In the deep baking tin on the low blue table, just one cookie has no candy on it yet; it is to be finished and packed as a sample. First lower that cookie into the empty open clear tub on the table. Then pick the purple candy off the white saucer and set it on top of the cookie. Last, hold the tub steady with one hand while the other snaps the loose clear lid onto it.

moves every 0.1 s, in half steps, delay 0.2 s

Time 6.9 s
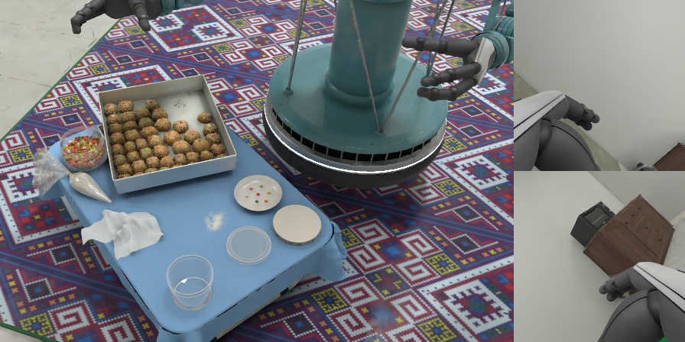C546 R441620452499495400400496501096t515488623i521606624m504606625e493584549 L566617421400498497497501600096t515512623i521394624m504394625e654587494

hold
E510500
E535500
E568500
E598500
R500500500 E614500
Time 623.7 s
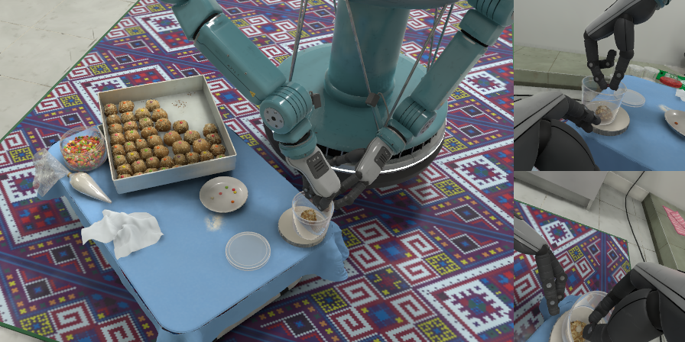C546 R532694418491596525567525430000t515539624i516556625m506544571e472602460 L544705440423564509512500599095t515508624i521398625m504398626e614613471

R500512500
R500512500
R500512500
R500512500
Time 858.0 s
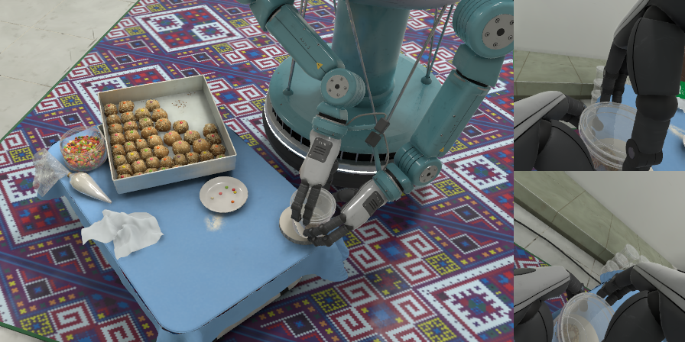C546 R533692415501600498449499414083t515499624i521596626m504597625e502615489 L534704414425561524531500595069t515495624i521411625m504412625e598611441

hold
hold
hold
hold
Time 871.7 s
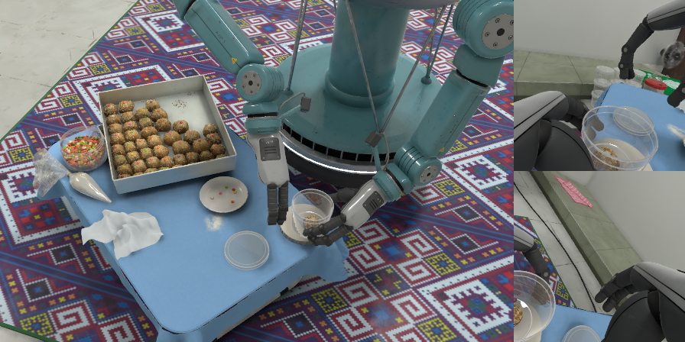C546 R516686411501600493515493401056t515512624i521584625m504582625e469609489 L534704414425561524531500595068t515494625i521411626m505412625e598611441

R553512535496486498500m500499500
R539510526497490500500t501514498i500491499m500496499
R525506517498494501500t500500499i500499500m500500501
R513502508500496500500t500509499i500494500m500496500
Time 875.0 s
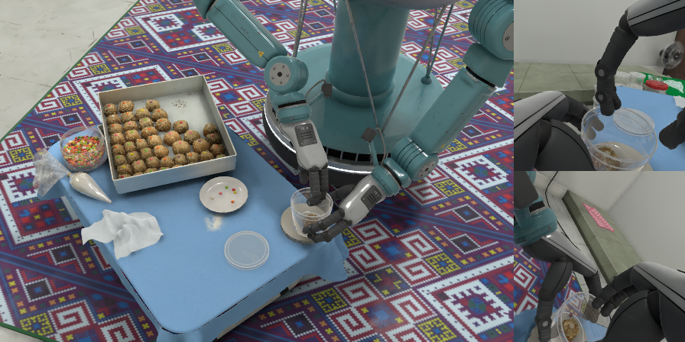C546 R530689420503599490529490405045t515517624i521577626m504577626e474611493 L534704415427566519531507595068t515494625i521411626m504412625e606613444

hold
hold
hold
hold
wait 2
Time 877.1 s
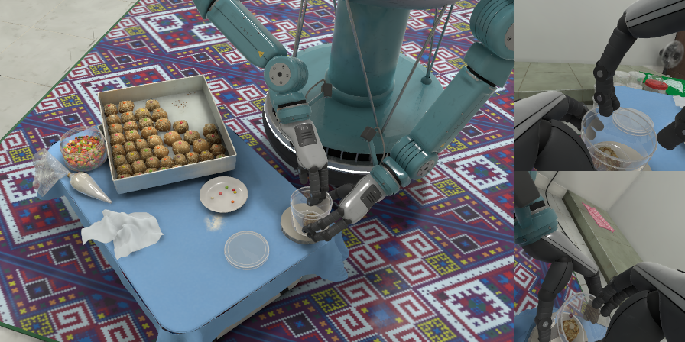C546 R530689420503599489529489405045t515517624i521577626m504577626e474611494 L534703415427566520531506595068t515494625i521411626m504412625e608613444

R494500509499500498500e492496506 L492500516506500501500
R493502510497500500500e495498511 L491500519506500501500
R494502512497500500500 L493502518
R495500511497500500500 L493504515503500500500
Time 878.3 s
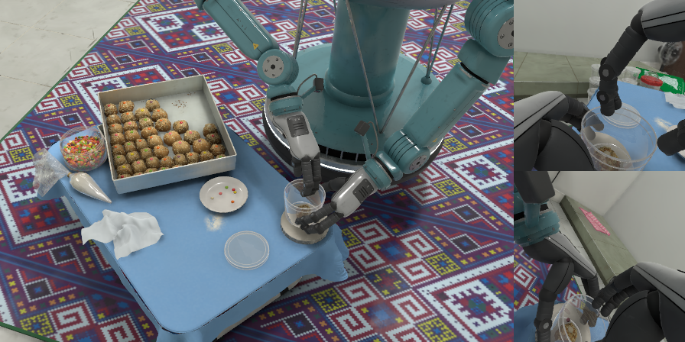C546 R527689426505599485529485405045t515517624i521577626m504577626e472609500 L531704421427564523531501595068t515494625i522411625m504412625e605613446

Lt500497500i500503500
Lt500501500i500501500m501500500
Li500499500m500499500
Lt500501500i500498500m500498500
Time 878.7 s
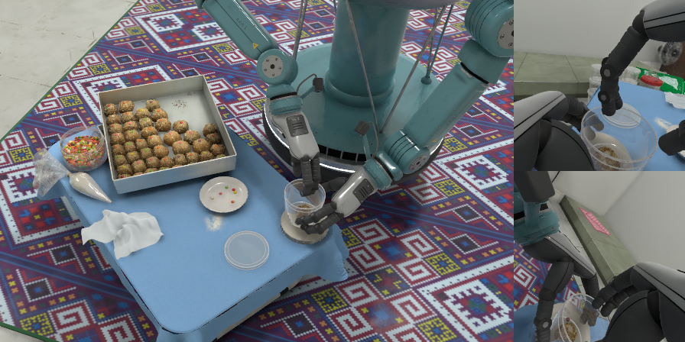C546 R527689426505599485529485405045t515517624i521577626m504577626e472609500 L531704421427564523531501595069t515495624i522411625m504413625e605613446

Lt500502500i500497500m500497500
Lt500503500i500497500m500496500
Lt500508500i500492500m500490500
Lt500509500i500492500m500490500
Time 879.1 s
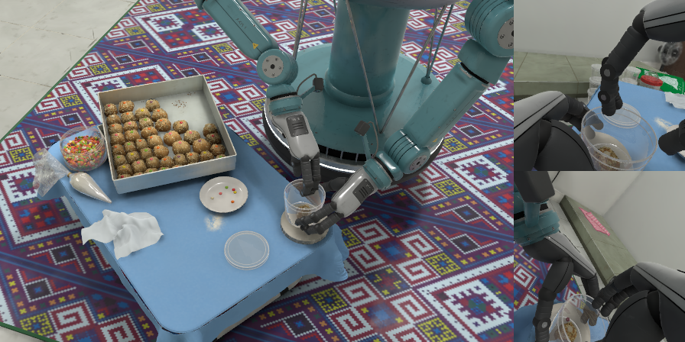C546 R527689426505599485529485405045t515517624i521577626m504577626e472609500 L531704421427564523531501595074t515498624i522408625m504410625e605613446

hold
Li499498500
hold
hold
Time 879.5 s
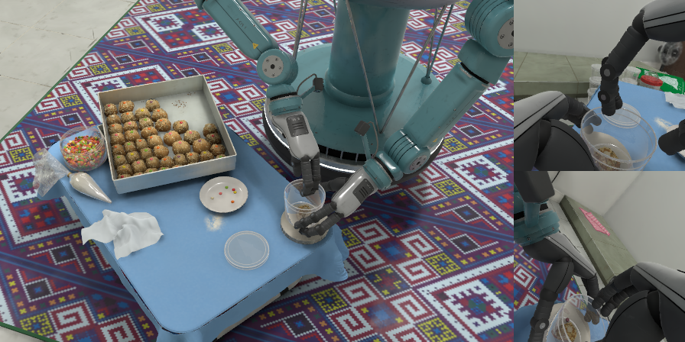C546 R527689426505599485529485405045t515517624i521577626m504577626e472609500 L531704421427564523531501595092t515507624i521400625m504400625e605613446

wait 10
R500500503t501495500i500505500m500505500 L506500498
R500498503498500501500t501491500i500508500m500508500 L515500497
L527500493
Rt500495500 L535500490
L544500485
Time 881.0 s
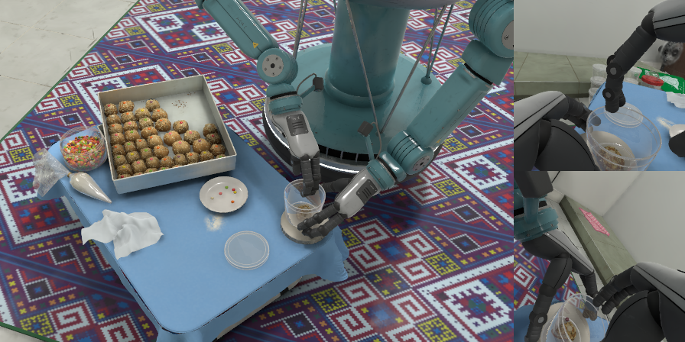C546 R527689426504599485529484406059t515510624i521584626m504584626e472609501 L534704420427564523531501595092t515507624i521400625m504400625e609614446

L547500483500498500500
L549500482
L549500482499496498500
L549500482500496497500
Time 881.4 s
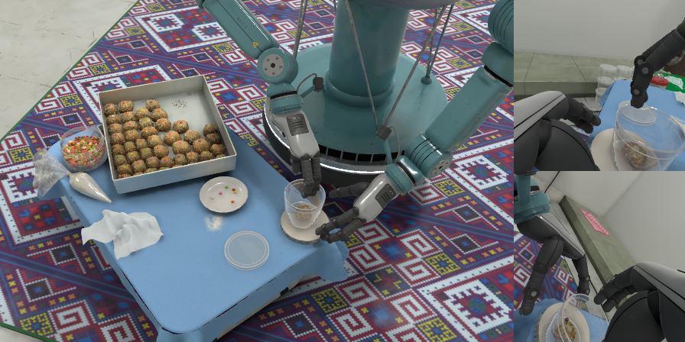C546 R527689426504599485529484406062t515508624i521585626m504585625e473609501 L544704417427564523530501595092t515507624i521400625m504400625e617613444

L550502483500494497500
L549502482500494500500
L547502483500494500500
L538502484500496497500
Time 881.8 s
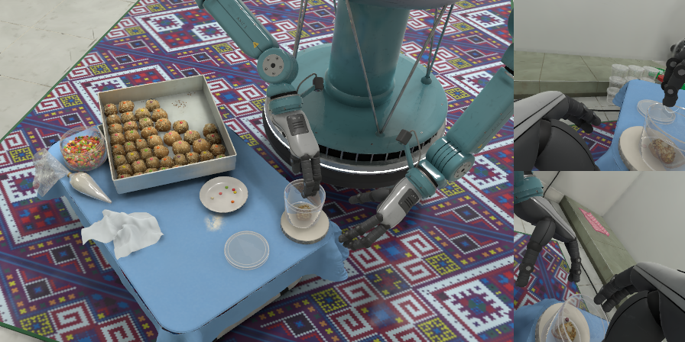C546 R527689426504599485529484406062t515508624i521585626m504585625e473609501 L554704413427565520527500596092t515507624i521400625m504400625e625613444

L527500490
L515500494500498500500
hold
hold
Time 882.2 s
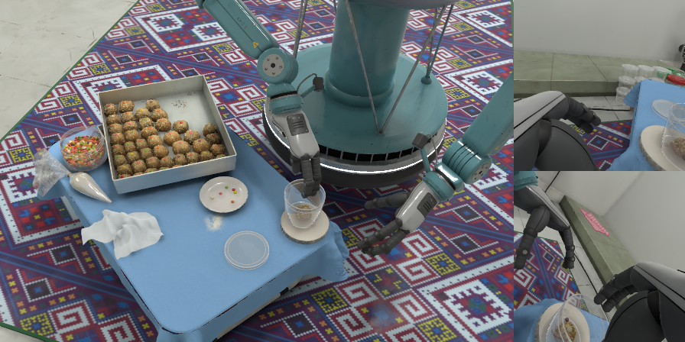C546 R527689426504599485529484406062t515508624i521585626m504585625e473609501 L560705410427566518524500597092t515507624i521400625m504400625e628612443

hold
R500506500
R500512500
R502518499
R502524499
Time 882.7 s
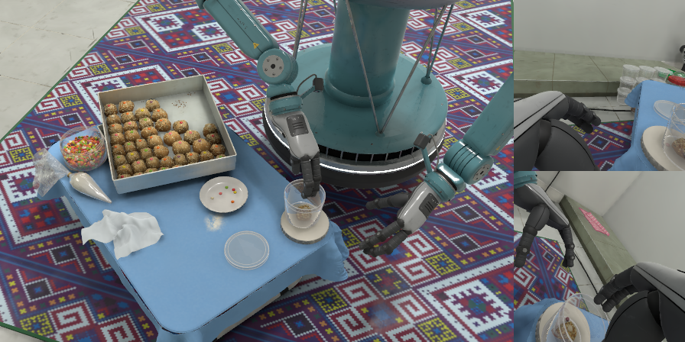C546 R527690426504599485529484406062t515508624i521585626m504585625e473610501 L560705410427566518524500597092t515507624i521400625m504400625e628612444

R502528499502500499500
R500532500
R502534499
R502534499
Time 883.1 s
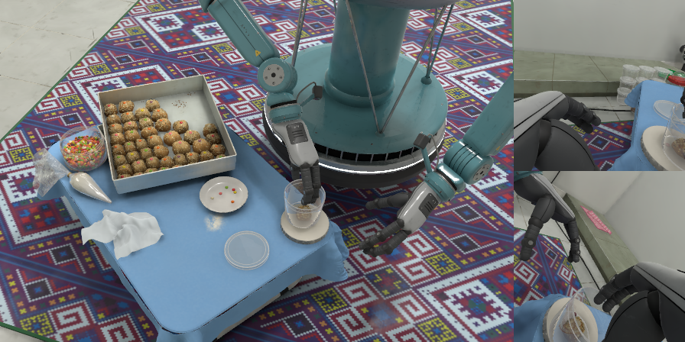C546 R527696426505599485529485405062t515508624i521585626m504585625e477611500 L560705410427566518524500597092t515507624i521400625m504400625e628612444

R502530496
R500526497
R500520500
R501514502
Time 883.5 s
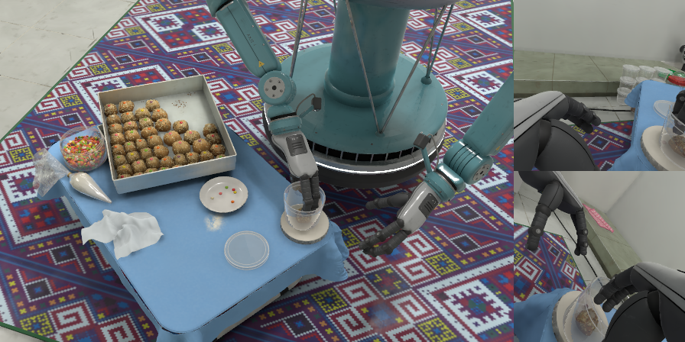C546 R528702426505599485529485405062t515508624i521585626m504585625e484613499 L560705410427566518524500597092t515507624i521400625m504400625e628612444

R500508500
hold
hold
hold
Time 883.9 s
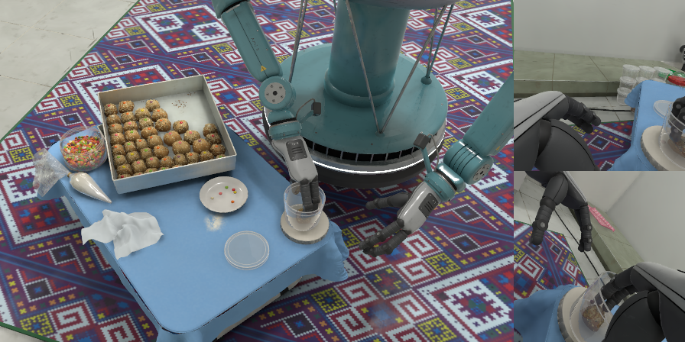C546 R528705426505599485529485405062t515508624i521585626m504585625e486613499 L560705410427566518524500597092t515507624i521400625m504400625e628612444

hold
hold
R499500498
hold
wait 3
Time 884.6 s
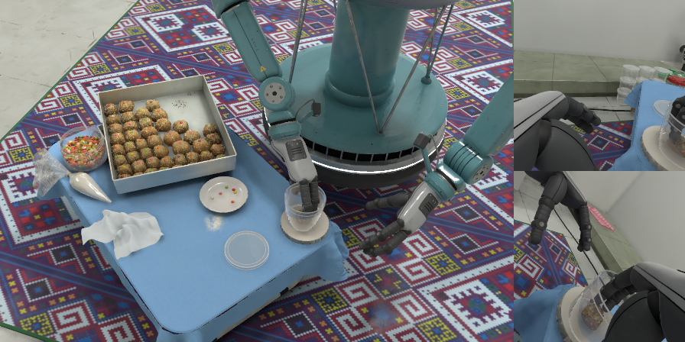C546 R528704425505599485529485405062t515508624i521585626m504585626e486613499 L560705410427566518524500597092t515507624i521400625m504400625e628612444

hold
hold
hold
R498502501
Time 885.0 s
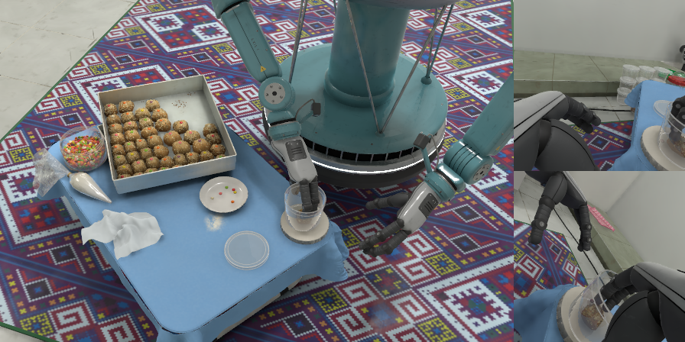C546 R528704425505599485529485405062t515508624i521585626m504585625e486613499 L560705410427566518524500597092t515507624i521400625m504400625e628612444

hold
R498502504
R499502506
R499502508
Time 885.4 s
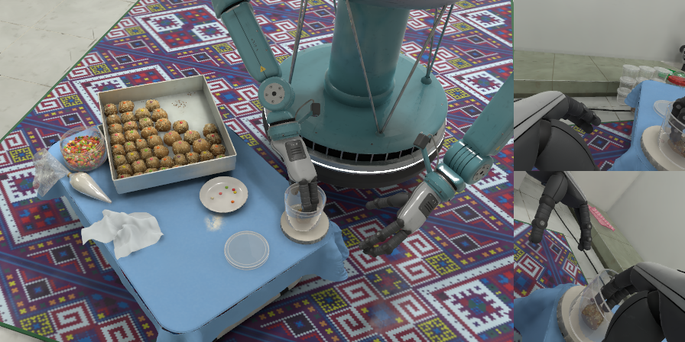C546 R527705426505599485529485405062t515508624i521585626m504585625e486613499 L560705410427566518524500597092t515507624i521400625m504400625e628612444

R498500507e496498505
R498500507e494498505
R498500507e496498505
R499500506e499500506
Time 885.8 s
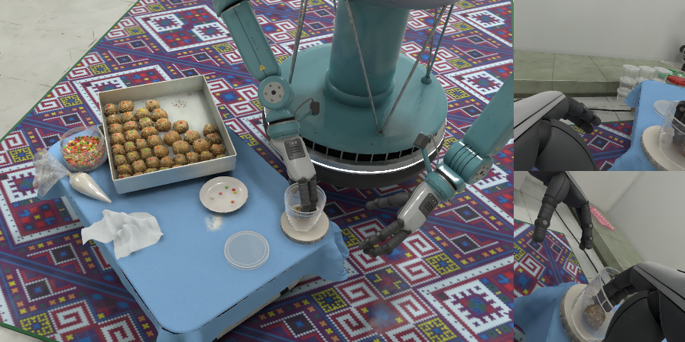C546 R527705427505599485529485405062t515508624i521585626m504585625e486613501 L560705410427566518524500597092t515507624i521400625m504400625e628612443

R498500504e501500504
Re500500503
hold
hold
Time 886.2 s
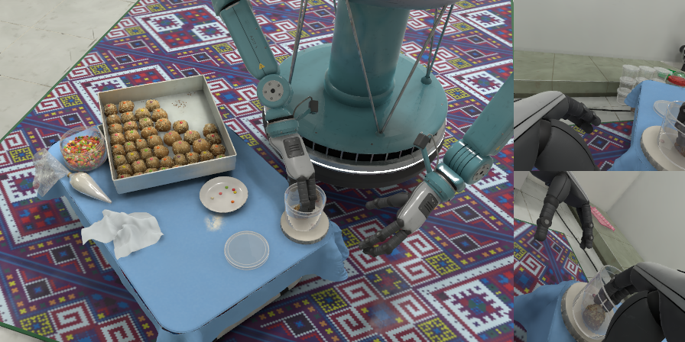C546 R527705428505599485529485405062t515508624i521585626m504585625e485613502 L560705410427566518524500597092t515507624i521400625m504400625e628612444

hold
R498498494497500500500t500502500i500499500m500498500
R497498490t500506500i500496500m500495500
R499498488497500500500
R501498487494500499500t500505500i500496500m500495500
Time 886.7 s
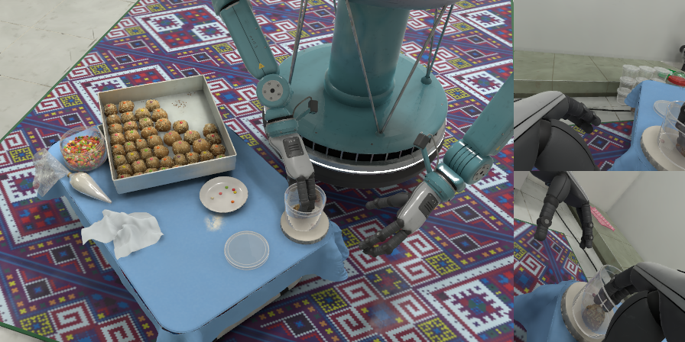C546 R526705428505599484529484406061t515509624i521585626m504584626e486613502 L560705410427566518524500597092t515507624i521400625m504400625e628612444

R502500486493500498500t500504500i500496500m500496500
R503502488493500498500t500504500m500498500
R503502488494500499500t500513498i500491499m500495499
R504506495494500499500t500502500i500498500m500498500
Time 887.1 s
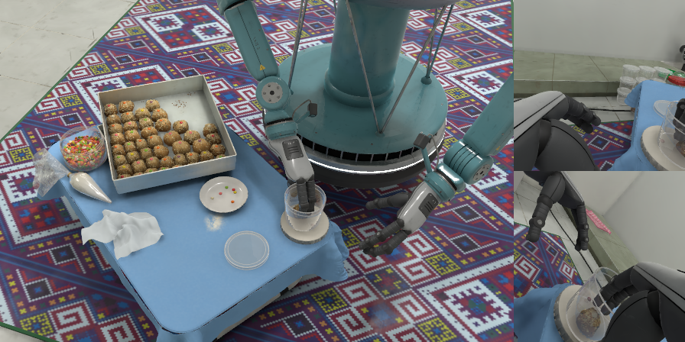C546 R526705424506598481528480406049t515515625i521579626m504579626e492614503 L560705410427566518524500597092t515507624i521400625m504400625e628612444

R500508500497500500500t500498500m500499500
R501510504i500503500m500502500
R499508498m500501500
R501508502
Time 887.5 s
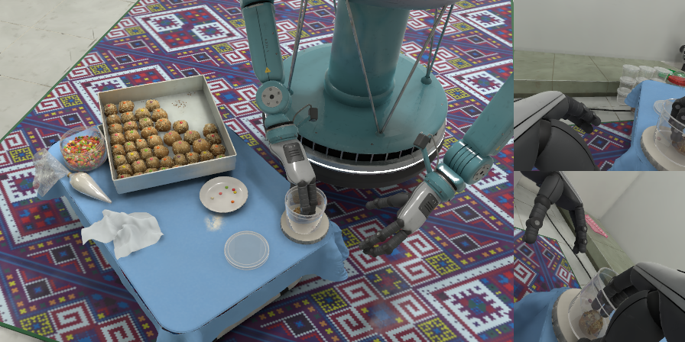C546 R527706424507597478529477407043t515519624i521576626m504576625e502614504 L560705410427566518524500597092t515507624i521400625m504400625e628612444

R500508503
R499506506
R498504507
R498502507
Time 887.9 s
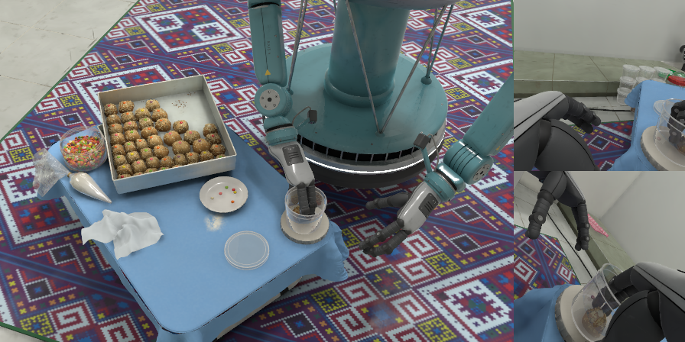C546 R527708424507597478529477407046t515516624i521577625m504577625e506613503 L560705410427566518524500597092t515507624i521400625m504400625e628612444

R498502507
R498500507
hold
hold
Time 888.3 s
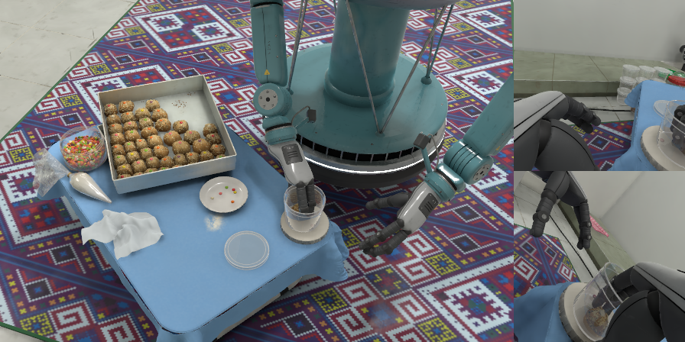C546 R526708426507597478529477407046t515516624i521577625m504577625e507613504 L560705410427566518524500597092t515507624i521400625m504400625e628612444

R500500500
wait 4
R501500502
hold
hold
hold
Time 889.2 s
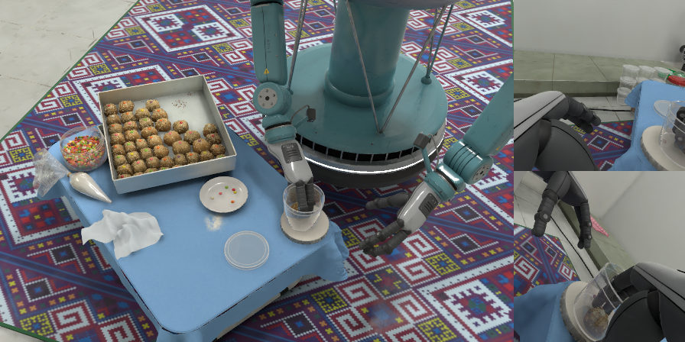C546 R526708426507597478529477407046t515516624i521577625m504577625e507613505 L560705410427566518524500597092t515507624i521400625m504400625e628612444

Rt500506500i500495500m500494500
Rt500512500i500489500m500489500
Rt500512500i500488500m500488500
Rt500502500i500499500m500499500
Rt500504499i500500499m500501499
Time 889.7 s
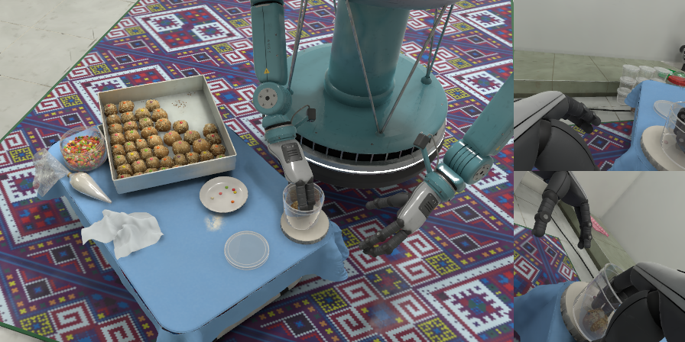C546 R526708426507597478528477407033t515523625i521571625m504571626e507613505 L560705410427566518524500597092t515507624i521400625m504400625e628612444

hold
Rt501508498i500495499m500496499
Rt500506499
hold
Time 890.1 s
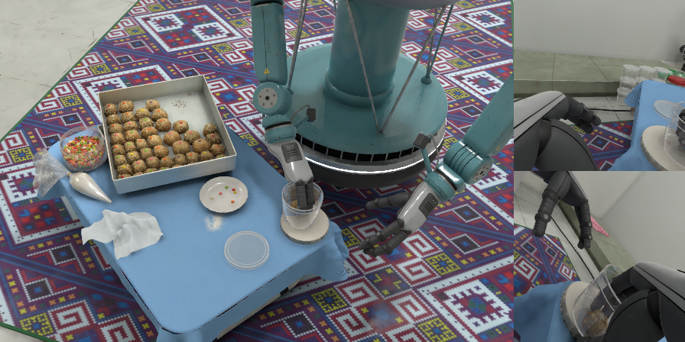C546 R526708426507597478529477407033t515524624i521571625m504571625e507613505 L560705410427566518524500597092t515507624i521400625m504400625e628612444

hold
hold
hold
hold
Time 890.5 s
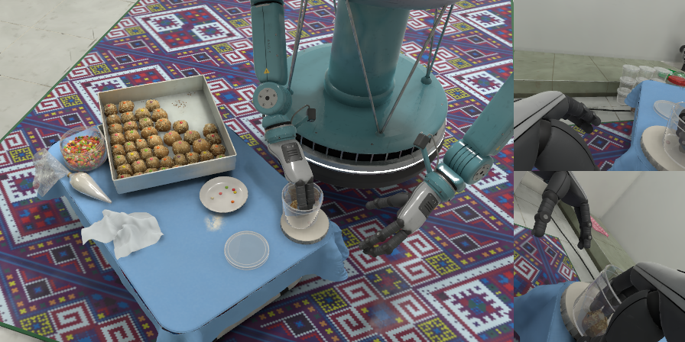C546 R526708426507597478529477407031t515523624i521570625m504570625e507613505 L560705410427566518524500597092t515507624i521400625m504400625e628612444

hold
hold
hold
hold
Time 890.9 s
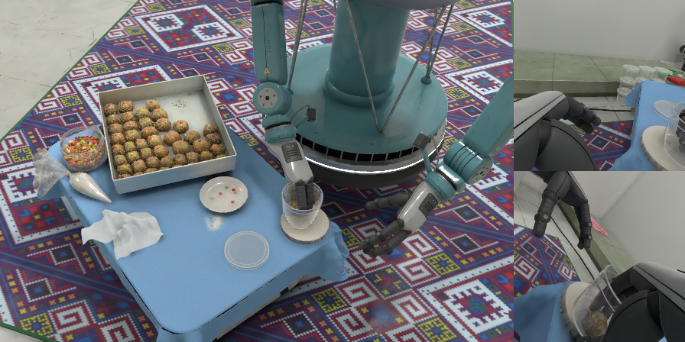C546 R526708426507597478529477407031t515523624i521569625m504570625e507613505 L560705410427566518524500597092t515507624i521400625m504400625e628612444

hold
hold
hold
hold
hold
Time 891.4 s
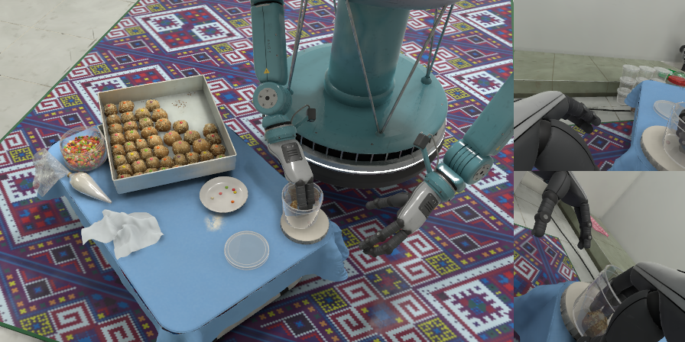C546 R526708426507597478529477407031t515523624i521569625m504570625e507613505 L560705410427566518524500597092t515507624i521400625m504400625e628612444

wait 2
R500500500
R500498500
R500496500t501507499
R500494500i499497500
R498494501
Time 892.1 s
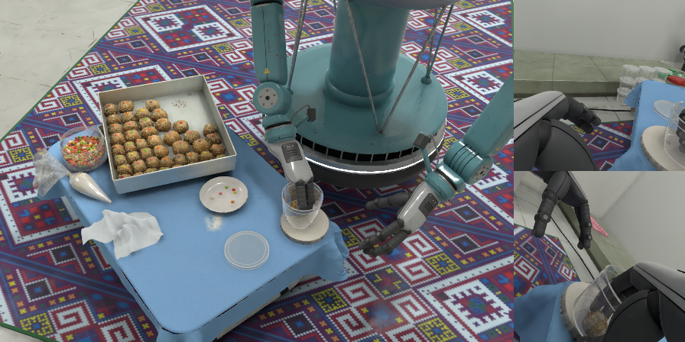C546 R527708426507597478529477407031t515523624i521569625m504570625e506613505 L560705410427566518524500597092t515507624i521400625m504400625e628612444

R500494500
Ri500496499
R500500500
hold
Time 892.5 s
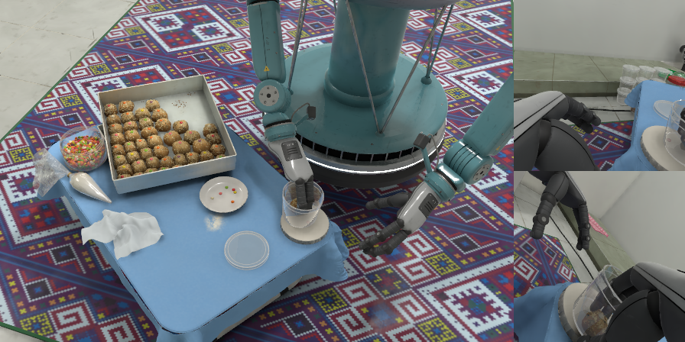C546 R527706426507597478529477407031t516524624i521570626m504570625e504613506 L560705410427566518524500597092t515507624i521400625m504400625e628612444

hold
R500500500
hold
hold
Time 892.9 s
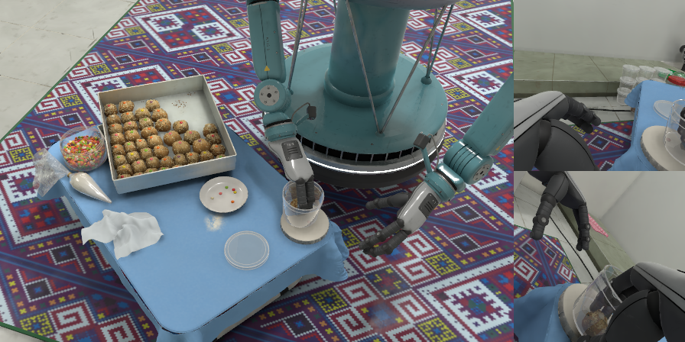C546 R527707426507597478528477407031t516524624i521570625m504570625e504613506 L560705410427566518524500597092t515507624i521400625m504400625e628612444

hold
hold
Rt500506499
hold
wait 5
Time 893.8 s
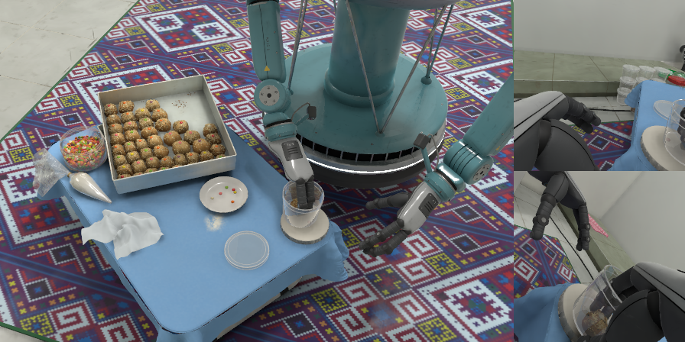C546 R527707426507597478528477407031t516524624i521569625m504570625e504613506 L560705410427566518524500597092t515507624i521400625m504400625e628612444

hold
hold
hold
hold
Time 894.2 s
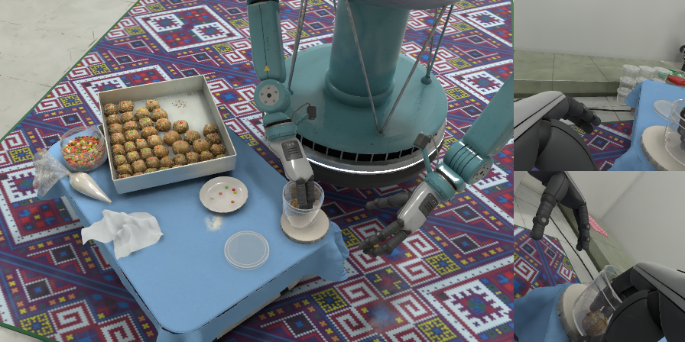C546 R527707426507597478528477407031t516524624i521569625m504570625e504613506 L560705410427566518524500597092t515507624i521400625m504400625e628612444

hold
hold
hold
Rt499506499
hold
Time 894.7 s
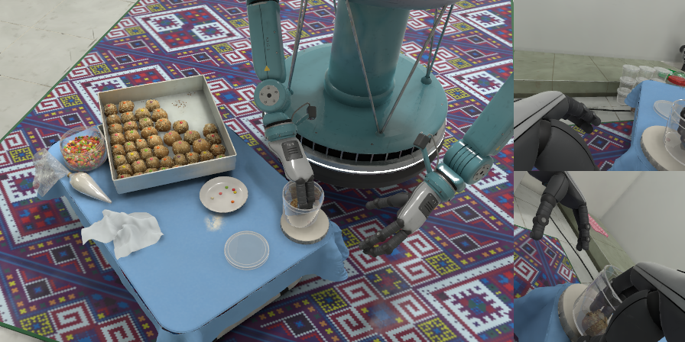C546 R527707426507597478528477407031t516524624i521569625m504570625e504613506 L560705410427566518524500597092t515507624i521400625m504400625e628612444

hold
hold
Rt500506499
hold
